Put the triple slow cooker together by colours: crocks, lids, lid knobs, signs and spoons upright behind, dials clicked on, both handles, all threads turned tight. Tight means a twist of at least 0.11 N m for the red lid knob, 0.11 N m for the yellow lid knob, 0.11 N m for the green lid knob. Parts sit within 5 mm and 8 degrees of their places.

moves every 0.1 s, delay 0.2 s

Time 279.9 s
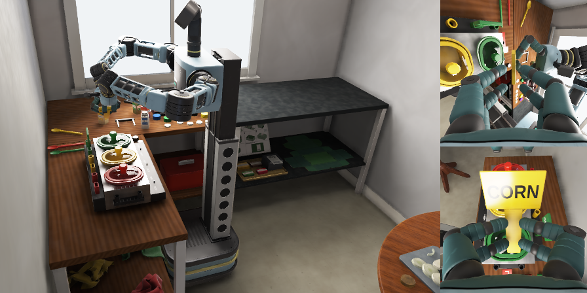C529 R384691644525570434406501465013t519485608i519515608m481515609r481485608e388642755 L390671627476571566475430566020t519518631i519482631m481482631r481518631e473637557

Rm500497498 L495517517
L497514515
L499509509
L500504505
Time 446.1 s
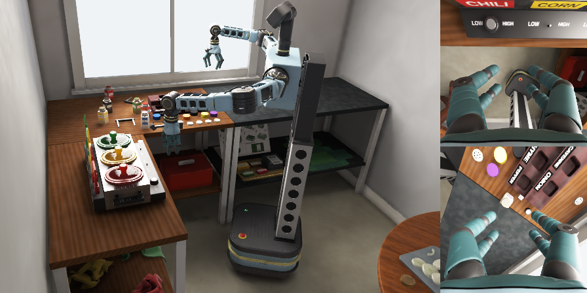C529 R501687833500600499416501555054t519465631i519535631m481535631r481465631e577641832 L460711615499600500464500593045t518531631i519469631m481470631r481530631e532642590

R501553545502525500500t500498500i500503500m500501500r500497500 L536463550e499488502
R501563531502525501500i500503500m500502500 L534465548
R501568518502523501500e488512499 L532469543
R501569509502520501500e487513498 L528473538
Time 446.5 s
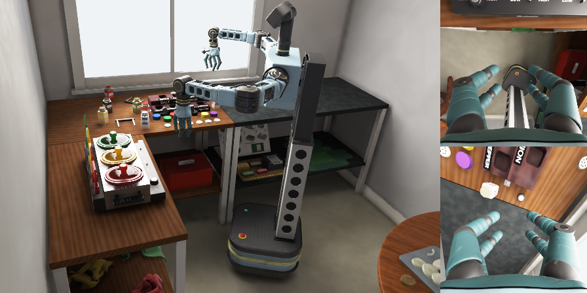C529 R500701854501600499438502578042t519470631i519529630m481528631r481472630e572644831 L472697634499600500464500593045t518531631i519469631m481470631r481530631e534639589

R501564503501517501500e486513497 L523478530
R501557500501513501500 L517483522
R501546499501510501500 L512489514
R501534498501507501500
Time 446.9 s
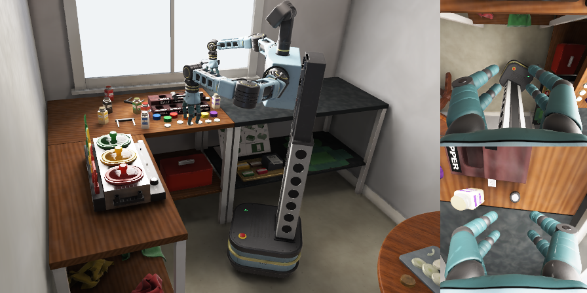C529 R500722858501600499457501590050t519467631i519533631m481533631r481467631e568648830 L480689647499600500464500593045t518531631i519469631m481470631r481530631e532635590

R501522498
hold
hold
R501500499500500500500
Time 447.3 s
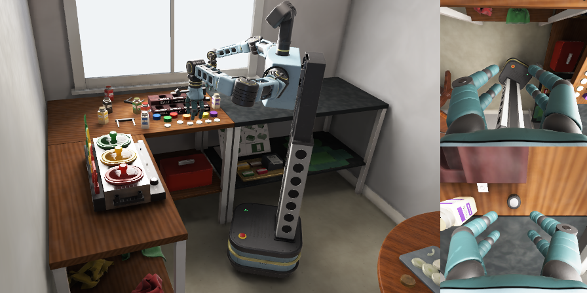C529 R500733857500600500464500593050t519467631i519533631m481533631r481467631e566651829 L481687650500600500464500593045t518531631i519469631m481470631r481530631e531635591

hold
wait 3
R500499498
R500499497 L500500498
hold
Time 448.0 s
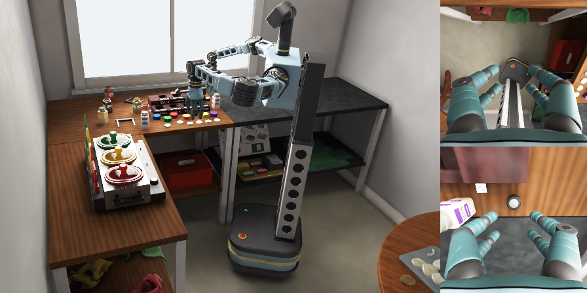C529 R500734857500600500464500593050t519467631i519533631m481533631r481467631e566651829 L482687650500600500464500593045t518531631i519469631m481470631r481530631e531635591

hold
L501499499
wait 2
R501506500t500504500i500495500m500494500r500505500
R501515500t500513498i500481496m500480496r500519496
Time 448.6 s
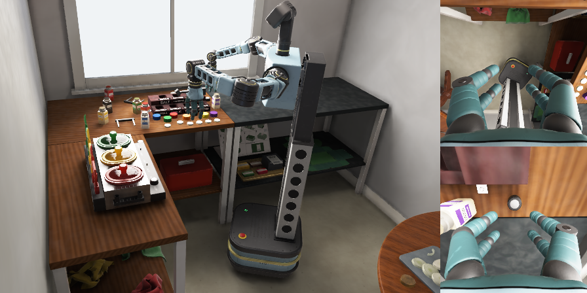C529 R500734857500600500464500593050t519467631i519533631m481533631r481467631e566651829 L481687649500600500464500593045t518531631i519469631m481470631r481530631e531635591

R501526500t500507499i500490499m500490498r500510499
R501533501t500498501i500502501m500503501r500498501
R501534501t500493501i500509502m500510502r500491502
R501530500
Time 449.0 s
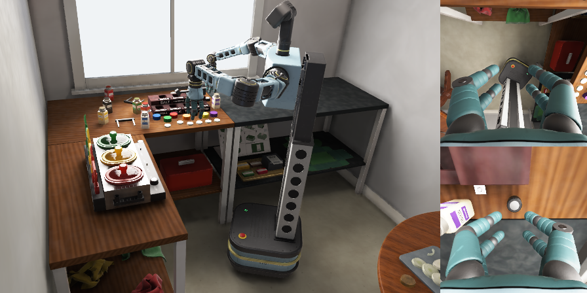C529 R500738857500600500464500593030t519476630i519522629m481521629r481478629e565653828 L481687649500600500464499593045t518531631i519469631m481470631r481530631e531635591

R501524500t500498500
R501518499
R501511499
R501505499
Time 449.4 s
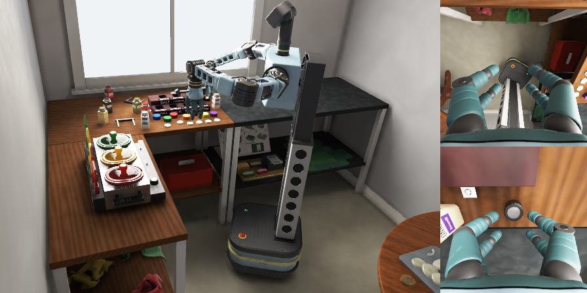C529 R500749857500600500464500593045t519469631i519530631m481530631r481470631e560659825 L481687649500600500464500593045t518531631i519469631m481470631r481530631e531635591

L501500499
hold
hold
Rt500512500i500488500m500489500r500512500
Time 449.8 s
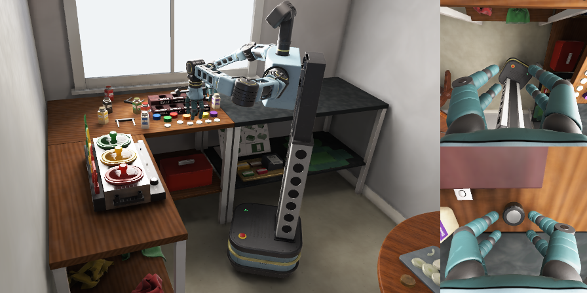C529 R500751858500600500464500593045t519469631i519531631m481531631r481469631e559659825 L481687649500600500464500593045t518531631i519469631m481470631r481530631e531635591

Rt500505500i500492499m500492499r500508499
Rt500518495i500472491m500472491r500528491
Rt500501500i500499500m500495500r500505500
Rt500513496i500483495m500484495r500515495
Rt500527488i500463480m500473484r500526484
